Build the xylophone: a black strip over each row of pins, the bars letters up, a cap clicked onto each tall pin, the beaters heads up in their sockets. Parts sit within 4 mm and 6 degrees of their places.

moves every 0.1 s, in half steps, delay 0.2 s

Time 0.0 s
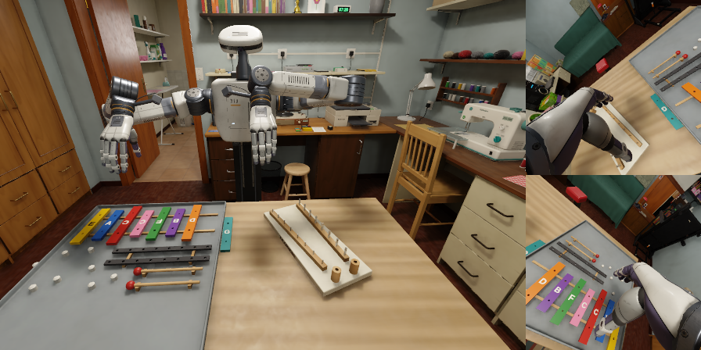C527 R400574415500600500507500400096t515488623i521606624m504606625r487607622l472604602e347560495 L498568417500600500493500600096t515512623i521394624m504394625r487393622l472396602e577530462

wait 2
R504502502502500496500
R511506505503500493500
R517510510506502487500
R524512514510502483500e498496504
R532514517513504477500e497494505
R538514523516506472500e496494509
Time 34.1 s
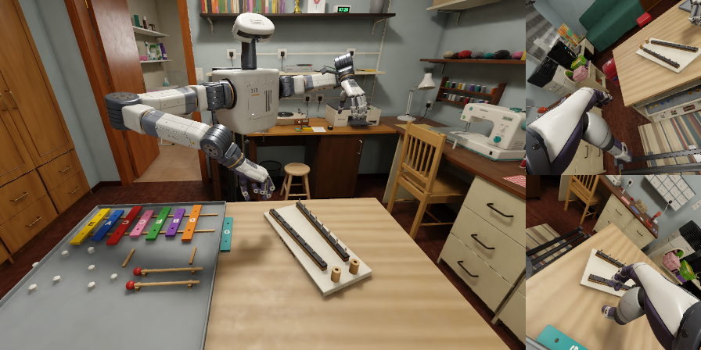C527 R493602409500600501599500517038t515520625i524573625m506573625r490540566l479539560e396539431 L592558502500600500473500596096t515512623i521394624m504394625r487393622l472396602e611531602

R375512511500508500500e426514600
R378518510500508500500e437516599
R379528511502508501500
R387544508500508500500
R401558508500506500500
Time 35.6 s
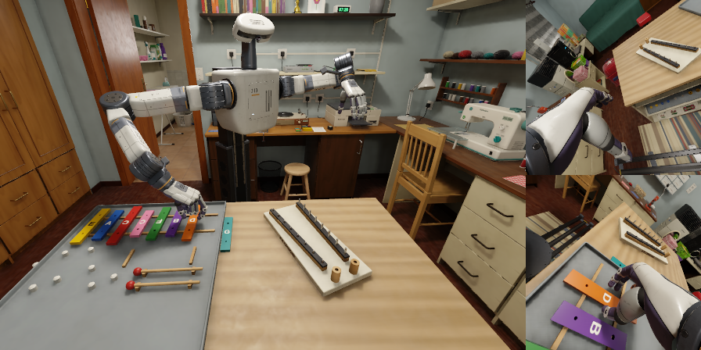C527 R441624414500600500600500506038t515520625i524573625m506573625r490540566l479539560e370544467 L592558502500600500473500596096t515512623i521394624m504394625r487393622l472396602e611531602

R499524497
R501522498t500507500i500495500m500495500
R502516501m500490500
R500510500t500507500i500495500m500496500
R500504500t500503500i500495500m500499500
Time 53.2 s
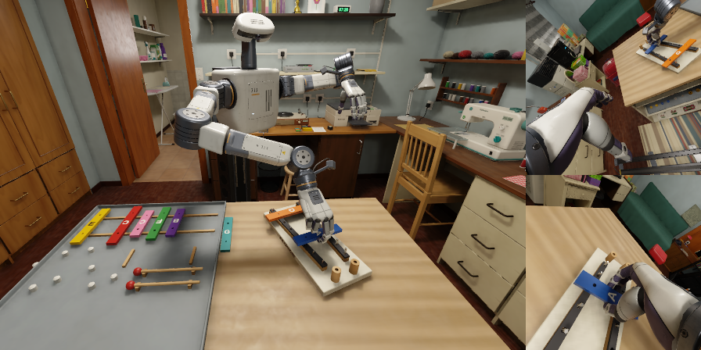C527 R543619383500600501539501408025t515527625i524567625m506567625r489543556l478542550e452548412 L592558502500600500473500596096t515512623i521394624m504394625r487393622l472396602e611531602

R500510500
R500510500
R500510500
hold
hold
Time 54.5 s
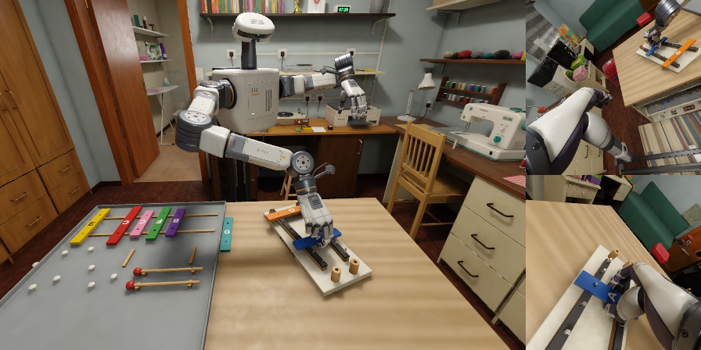C527 R543623383500600501539501408027t515526625i524568625m506568625r489543556l478542550e453550412 L592558502500600500473500596096t515512623i521394624m504394625r487393622l472396602e611531602

Rt500497500i500503500r500500501l500500501
Ri500501500r500500503l500498504
Rr500499503l501498506
R500492500t501500500r500498506l501499503
R500474500r500499504l501498503
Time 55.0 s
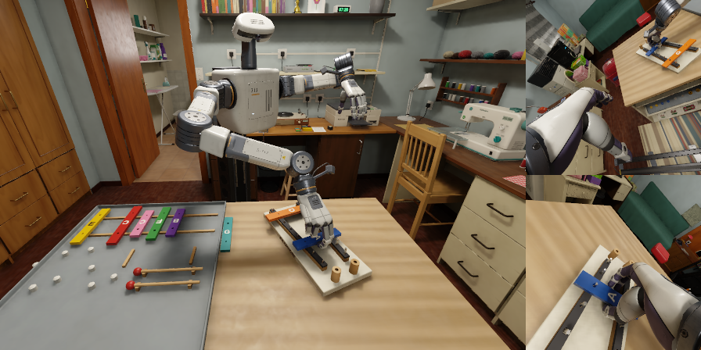C527 R543623383500600501539501408035t514522625i524572625m507572626r489543557l478542552e453550412 L592558502500600500473500596096t515512623i521394624m504394625r487393622l472396602e611531602

R493454501500504500500r500501504l501498503
R478440505500508500500r500500502l501499504e478472496
R453442511500518500500t500499500i500501500m500501500r500500502l501500502e457470497
R422452514500530500500e443474499
R401468517500538500500r500500501l500500501e429484504
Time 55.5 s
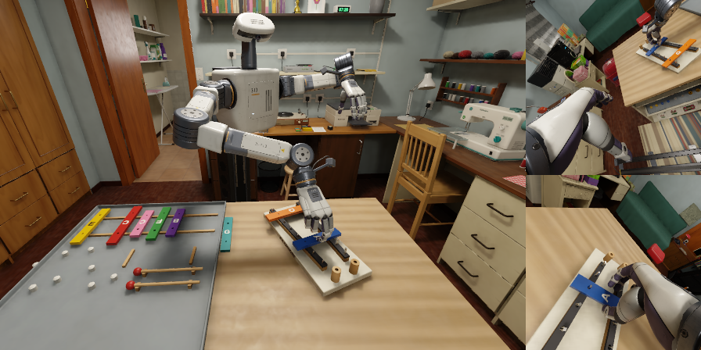C527 R540614384500600501536501407036t515522625i524572625m507572626r490541564l479539559e448545412 L592558502500600500473500596096t515512623i521394624m504394625r487393622l472396602e611531602

R391480519500542500500r500499501e426488507
R389488520500542500500
R388496522502542501500r500499501
R388500522502542501500
R390502521502542501500
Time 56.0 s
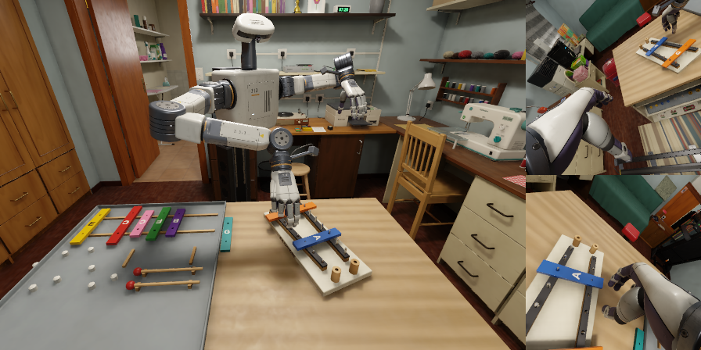C527 R516607388501600500505500400037t515521625i524573625m507573626r490540565l479539560e430543414 L592558502500600500473500596096t515512623i521394624m504394625r487393622l472396602e611532602

R390502521499542502500
R390502521499542502500
R390502521501542503500e431492529
R389500520502542501500e431486533
R389500520502542501500
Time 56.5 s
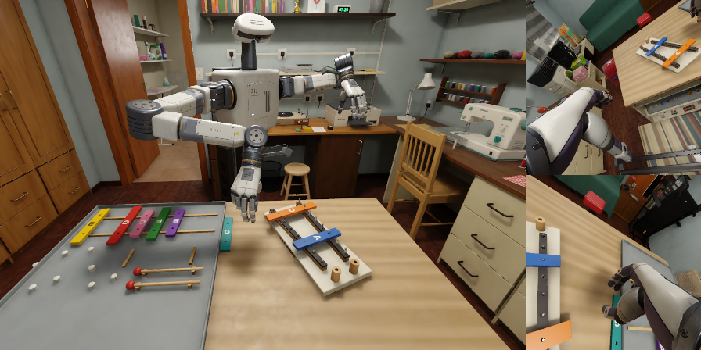C527 R489607394501600500470500405037t515521625i524573625m507573626r490540566l479539560e413542420 L592558502500600500473500596096t515512623i521394624m504394625r487393622l472396602e611532602

R390502521500542500500
R392502522500542500500
R390500521500542500500
R391498519501540503500
R390500521501540503500
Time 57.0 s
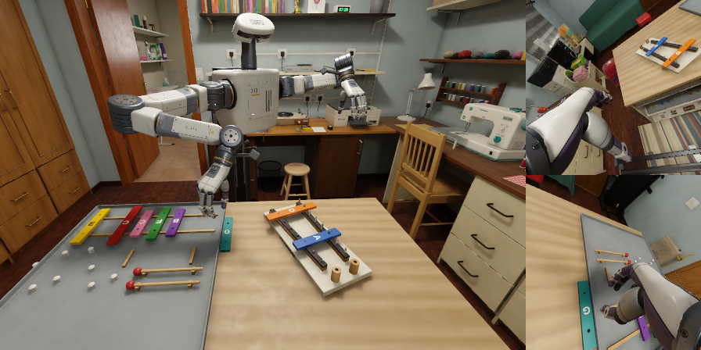C527 R465607398501600500441500419037t515521625i524573625m507573626r490540566l479539560e399541429 L592558502500600500473500596096t515512623i521394624m504394625r487393622l472396602e611531602

R390502521501542503500
R390500521500542500500
R393500520500542500500
R390502521500542500500e450492572
R390506521500542500500e457496572
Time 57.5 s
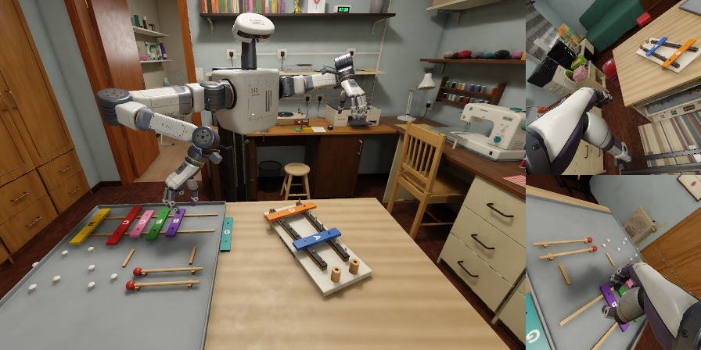C527 R438607403500600500417500445037t515521625i524573625m507573626r490540566l479539560e383538444 L592558502500600500473500596096t515512623i521394624m504394625r487393622l472396602e611531602

R390512521500540500500
R393524520502540501500
R396538519501540503500
R417550516499532502500
R441560512499522502500
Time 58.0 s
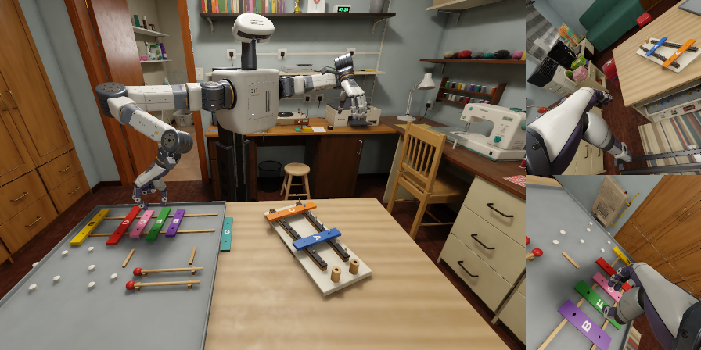C527 R411609409501600500403501477037t515521625i524573625m507573626r490540566l479539560e372535461 L592558502500600500473500596096t515512623i521394624m504394625r487393622l472396602e611532602

R469556505500512500500e503508493
R486548502
R496530500
R500514500
hold
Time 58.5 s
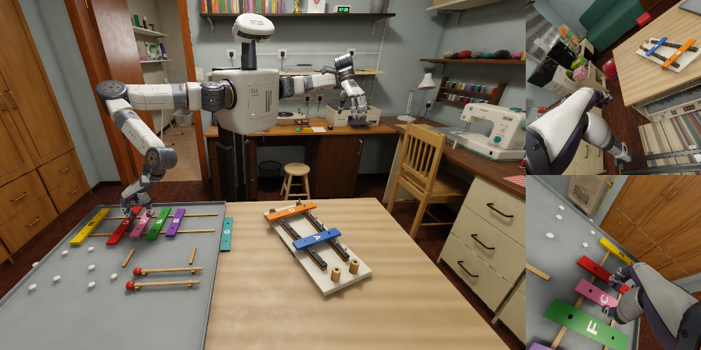C527 R398622411500600499400500494037t515521625i524573625m507573626r490540566l479539560e371535464 L592558502500600500473500596096t515512623i521394624m504394625r487393622l472396602e611532602

hold
hold
R500510500
R502520501502500501500
R502526501
R500522500t500506500i499495500m500494500
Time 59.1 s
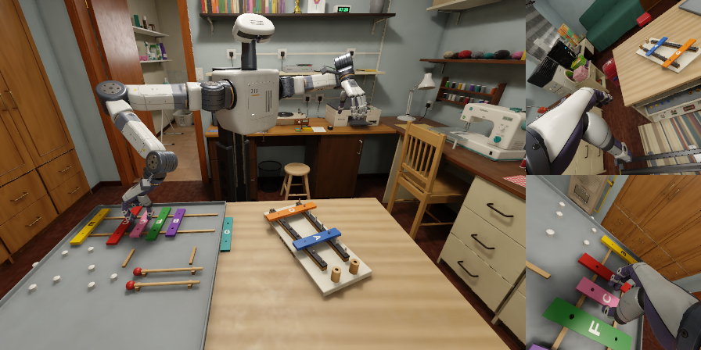C527 R398625411500600499400500494037t515521625i524573625m507573626r490540566l479539560e372535462 L592558502500600500473500596096t515512623i521394624m504394625r487393622l472396602e611532602

R500516500
R500510500t500506500i500495500m500494500
Rt500505500i500495500m500495500
Rt500502500i500499500m500499500
Rt500506498i500498499m500497498r500500499l500501499
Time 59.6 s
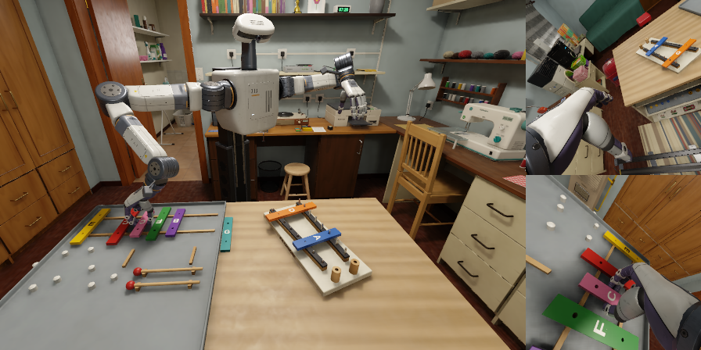C527 R398629411500600500400500494028t515525625i523569626m507568626r490540566l479539560e373536459 L592558502500600500473500596096t515512623i521394624m504394625r487393622l472396602e611532602

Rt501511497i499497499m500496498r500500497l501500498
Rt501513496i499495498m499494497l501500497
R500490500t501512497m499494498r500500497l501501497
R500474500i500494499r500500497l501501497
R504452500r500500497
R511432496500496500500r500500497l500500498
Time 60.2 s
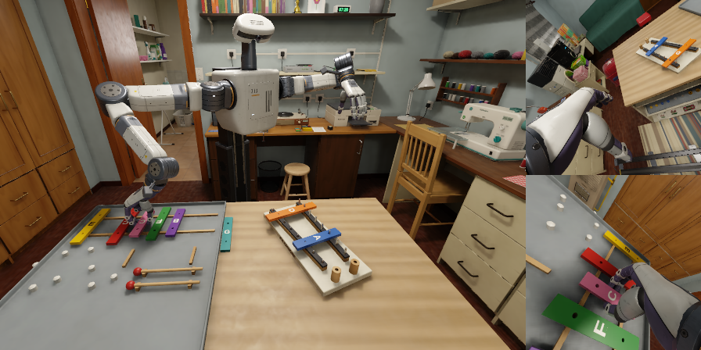C527 R398628411500600500400500494025t515527624i523568625m506567625r490540562l479539556e373535460 L592558502500600500473500596096t515512623i521394624m504394625r487393622l472396602e611532602

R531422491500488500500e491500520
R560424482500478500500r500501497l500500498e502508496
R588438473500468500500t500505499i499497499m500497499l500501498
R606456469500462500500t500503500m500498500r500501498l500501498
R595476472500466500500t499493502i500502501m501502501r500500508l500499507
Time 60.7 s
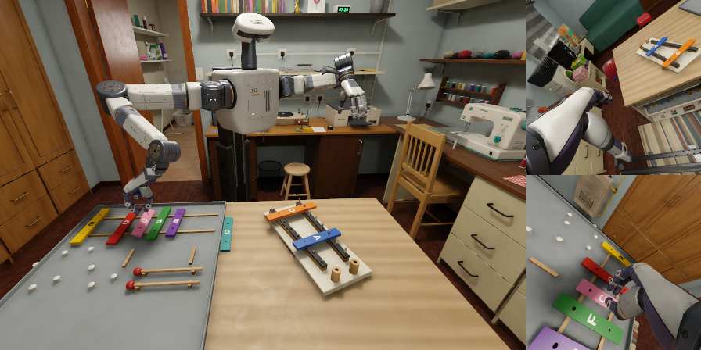C527 R406612409500600500401500484009t516537622i523562624m506562623r490540558l479540553e372536461 L592558502500600500473500596096t515512623i521394624m504394625r487393622l472396602e611531602

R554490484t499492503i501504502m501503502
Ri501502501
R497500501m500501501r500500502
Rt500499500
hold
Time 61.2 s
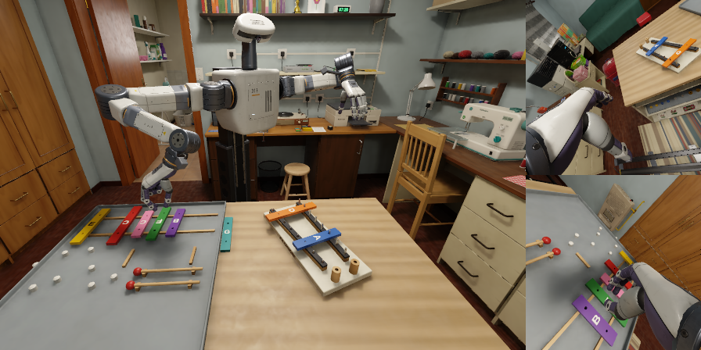C527 R420607405499600500406499467017t515531624i524564625m507563625r490541565l478539559e376536454 L592558502500600500473500596096t515512623i521394624m504394625r487393622l472396602e611531602

Rt500498500i500502500m500502500
R489500504500504500500t500490500i500510500m500510500
R472498509500508500500
R451502514500516500500
R434506517500520500500
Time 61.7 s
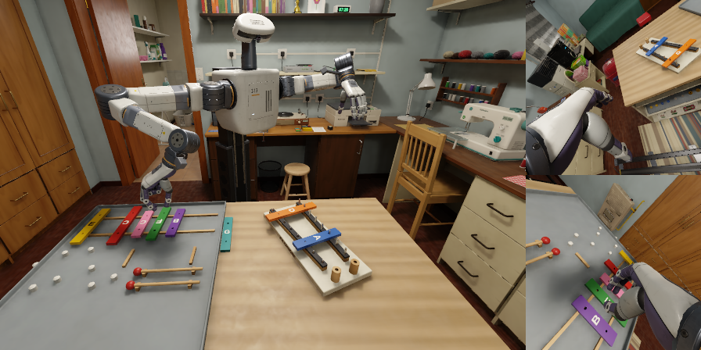C527 R419607405500600500405500468029t515525625i524569625m507569625r490540566l478539560e375536455 L592558502500600500473500596096t515512623i521394624m504394625r487393622l472396602e611531602

R423522521500524500500
R418540523500526500500
R435558520500520500500e491502524
R456566512500514500500
R482558505
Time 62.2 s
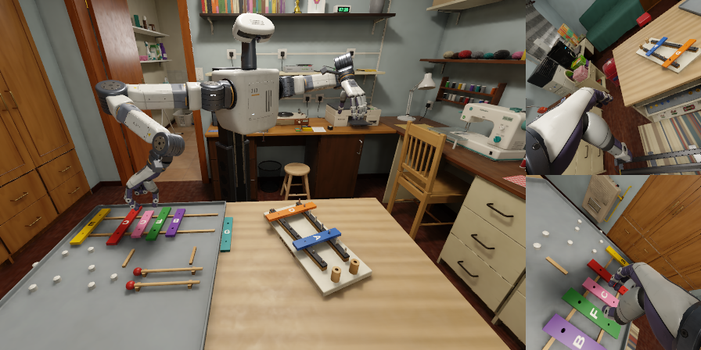C527 R404611409500600500401500484038t515521624i524573625m507573625r490540566l478539560e371534464 L592558502500600500473500596096t515512623i521394624m504394625r487393622l472396602e611531602

R495544502
R500526500
R500512500
hold
hold
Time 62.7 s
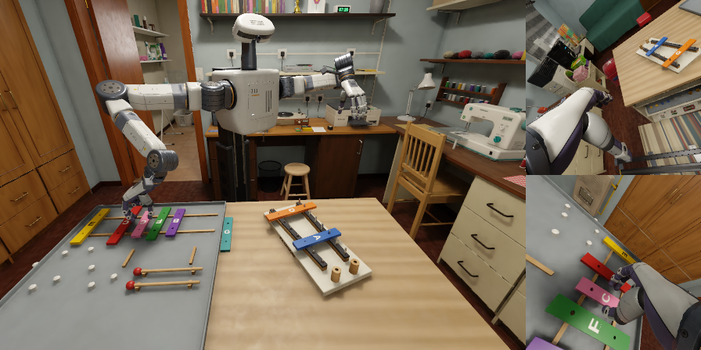C527 R398624411500600500400500490038t515521624i524573625m507574625r490540566l478539560e372535463 L592558502500600500473500596096t515512623i521394624m504394625r487393622l472396602e611532602

R500510500
R500520500
R500524500
R500522500t500506500i500495500m500495500
R500516500i500490500
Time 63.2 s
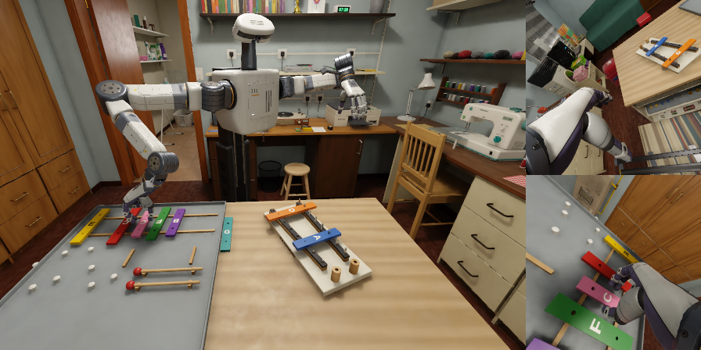C527 R398626411500600500400500490038t515521624i524573625m507574625r490540566l478539560e372535461 L592558502500600500473500596096t515512623i521394624m504394625r487393622l472396602e611532602

R500510500t500506500i500493500m500495500
Rt500505500i500495500m500495500
R500502500t500500499i500501500m500495500
Rt500504499i499497499m500499499
Rt501509498i499495499m500498499r500500498l501500498
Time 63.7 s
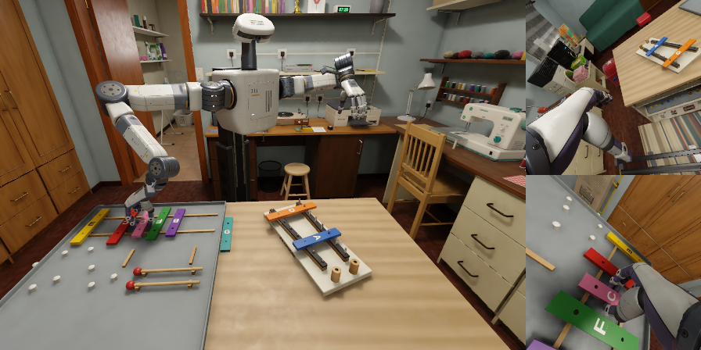C527 R398629411500600500400500490027t515525625i524567626m507568626r490540566l478539560e373535459 L592558502500600500473500596096t515512623i521394624m504394625r487393622l472396602e611532602

Rt501514497i499494499m500497498r500500497
R500492500m499496498l501501497
R500476500i499493498m499495498r500500497
R503454499r500500497l501500497
R510434498500498500500r500500497l500500498
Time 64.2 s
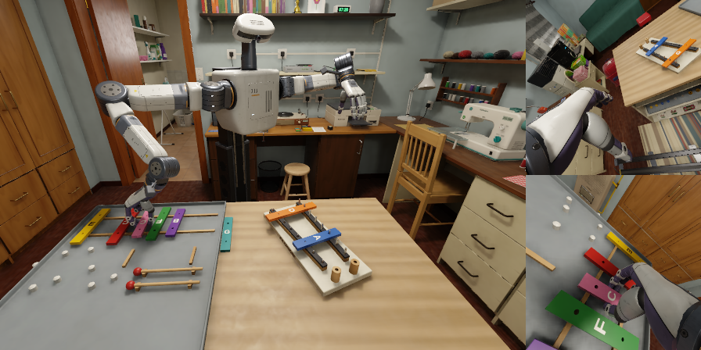C527 R398629411500600500400500490026t515527624i524567626m506568625r490540563l479540557e373535460 L592558502500600500473500596096t515512623i521394624m504394625r487393622l472396602e611532602

R530424492500490500500e490502522
R559424484500480500500r500500497l500500498
R585436474500470500500
R601456469500464500500
R612472465500460500500r500501498l500501498
